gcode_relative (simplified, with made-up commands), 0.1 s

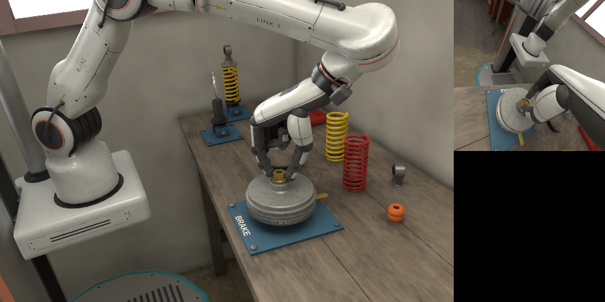R 436 -309 122, -3 4 -100, -66 75 5, 10, tips 22 45 177, 22 87 179, 9 64 89, -14 61 80, -31 59 72. Base. Camera 138 -856 497, 29 84 -46, 92 -38 -11

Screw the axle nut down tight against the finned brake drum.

G91 G1 X-0.1 Y-0.1 Z-0.6 A-0.1 B-0.2 C10.2 S18.2
M100 (thumb) 0.0 -3.1 0.0
M100 (index) 0.2 3.4 -0.5
M100 (middle) 0.1 0.5 3.2
M100 (ring) 0.4 -0.2 3.4
M100 (little) -0.7 -0.7 1.5
